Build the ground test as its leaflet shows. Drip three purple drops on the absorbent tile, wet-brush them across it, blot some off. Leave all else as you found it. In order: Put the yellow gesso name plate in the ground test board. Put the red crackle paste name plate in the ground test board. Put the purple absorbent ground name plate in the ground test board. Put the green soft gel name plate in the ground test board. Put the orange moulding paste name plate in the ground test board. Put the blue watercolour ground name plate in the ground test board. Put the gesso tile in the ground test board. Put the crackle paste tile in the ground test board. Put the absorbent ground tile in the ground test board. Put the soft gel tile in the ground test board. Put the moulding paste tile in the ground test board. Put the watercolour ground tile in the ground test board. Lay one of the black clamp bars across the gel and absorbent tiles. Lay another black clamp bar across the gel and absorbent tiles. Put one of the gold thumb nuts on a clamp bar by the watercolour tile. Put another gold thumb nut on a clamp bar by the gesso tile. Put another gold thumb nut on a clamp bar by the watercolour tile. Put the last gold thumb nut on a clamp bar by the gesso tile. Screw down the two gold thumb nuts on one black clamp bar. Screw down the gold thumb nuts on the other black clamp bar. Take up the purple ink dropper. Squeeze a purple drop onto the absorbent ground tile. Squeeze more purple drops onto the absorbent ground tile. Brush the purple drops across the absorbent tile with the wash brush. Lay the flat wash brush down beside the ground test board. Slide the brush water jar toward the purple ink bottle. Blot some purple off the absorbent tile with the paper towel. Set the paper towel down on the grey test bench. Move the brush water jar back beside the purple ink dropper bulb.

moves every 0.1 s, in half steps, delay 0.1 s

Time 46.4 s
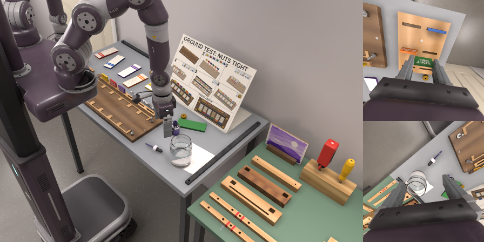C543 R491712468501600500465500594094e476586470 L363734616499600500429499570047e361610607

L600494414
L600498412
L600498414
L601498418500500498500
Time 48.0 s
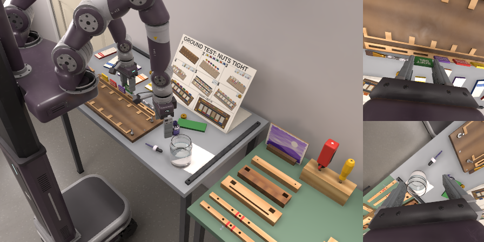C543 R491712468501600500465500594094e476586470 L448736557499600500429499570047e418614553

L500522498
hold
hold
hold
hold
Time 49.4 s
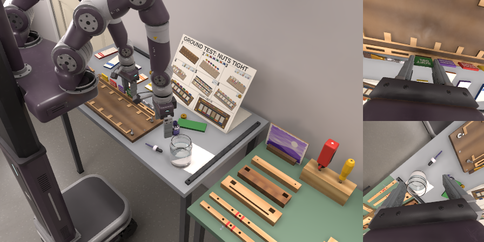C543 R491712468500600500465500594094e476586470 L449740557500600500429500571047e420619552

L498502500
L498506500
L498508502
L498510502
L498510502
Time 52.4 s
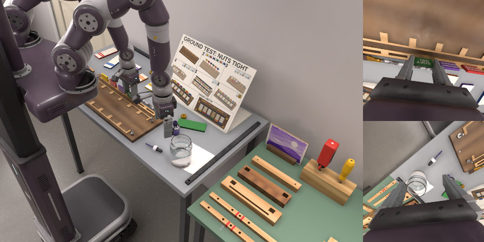C543 R491712468500600500465500594094e476586470 L449744557500600500429500571047e421623552

hold
hold
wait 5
L498498500500500500510
L498498500500500500509
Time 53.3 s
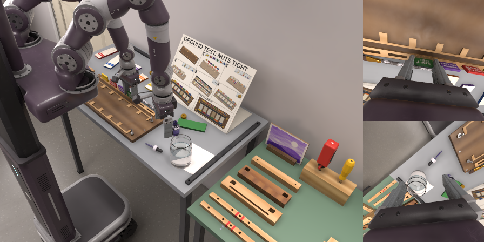C543 R491712468500600500465500594094e476586470 L449745557500600500429500571047e421624552

hold
hold
L498496500
L496480500
L494460503
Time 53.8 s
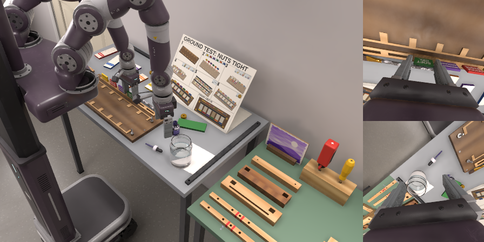C543 R491712468500600500465500594094e476586470 L449744557500600500429500571056e421623552

L475452516
L449456532
L422472547
L404488560
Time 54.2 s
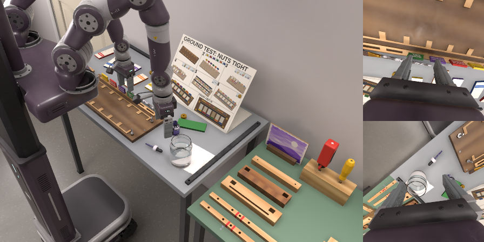C543 R491712468500600500465500594094e476586470 L442735561501600500429501571056e417614555

L394498565
L392500565
L392500565
Re502500500 L394500563e437494561
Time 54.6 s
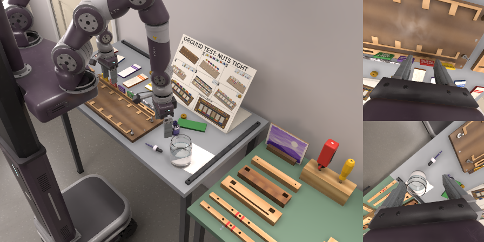C543 R491712468500600500465500594094e476586469 L418734577501600500429501571056e405609571

Re504500500 L394500563e417500551
Re504500500 L394498565500498502503e408502544
L392498567e408502544
Re500502500 L392498565e408502542
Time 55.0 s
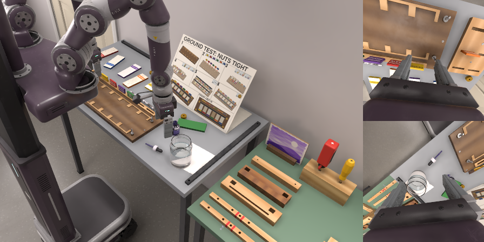C543 R491712468500600500465500594094e477586469 L399734589500600500429500570059e392609579

L394500565e414502543
L398500565e418502543
L409504556e427508536
L426508548502500500500e440512525
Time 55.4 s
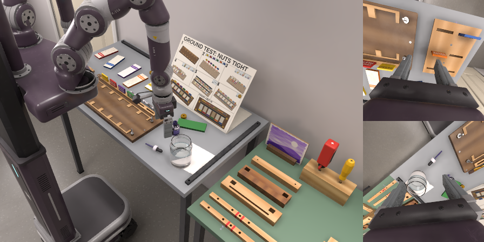C543 R491712468500600500465500594094e477586469 L377735603500600500428500570059e374609590

Re500500500 L453518530e463522515
L479526514
L492520503
hold
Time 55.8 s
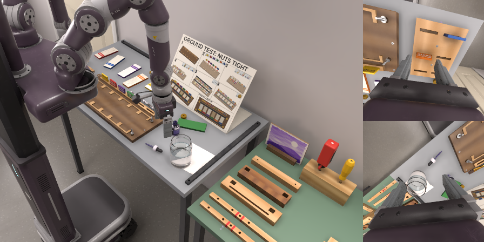C543 R491712468501600500465500594094e477586469 L369739608500600500428500570059e366613594

hold
hold
hold
hold
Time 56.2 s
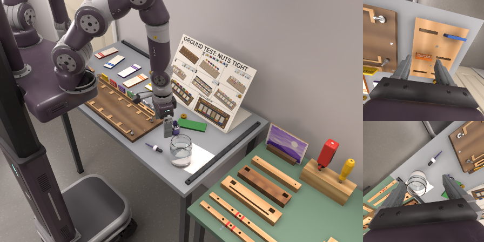C543 R491712468500600500465500594094e477586469 L369739608500600500428500570059e366614594

hold
L500520500
Re502500500 L500538502500502500500e501538506
Re504500500 L500540502e500542500
L498532500e498532502
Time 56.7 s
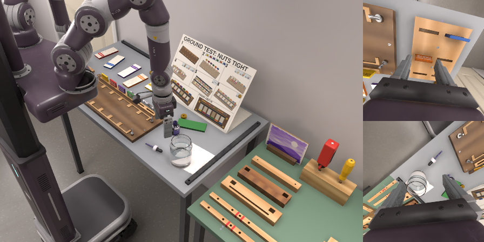C543 R491712468501600500465500594094e477586469 L369744609500600500429500570059e366618595

L498518498e500518504
L498504498500500498460e500506502
L500498500500500498460e498500500
L498498498500500500460e500500500
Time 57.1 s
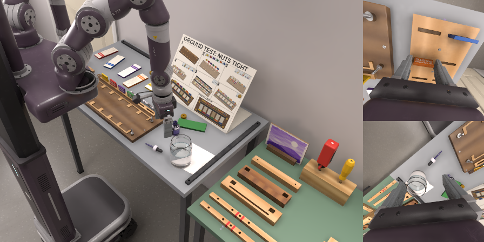C543 R491712468501600500465500594094e477586469 L369748609500600500429500571047e366622596

L498498498500500500490e500500500
L498494500500500500490e500496498
L498476500500500500490e499480492
Re496500500 L502456496
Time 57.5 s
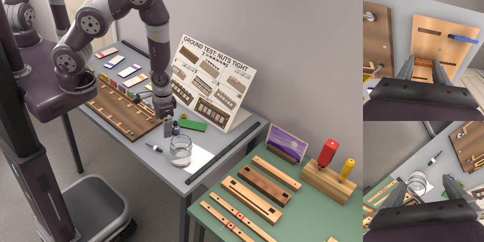C543 R491712468500600500465500594094e477586469 L369748609500600500429500571047e366622596

L524446480
L548450460
L575468440
L593492426
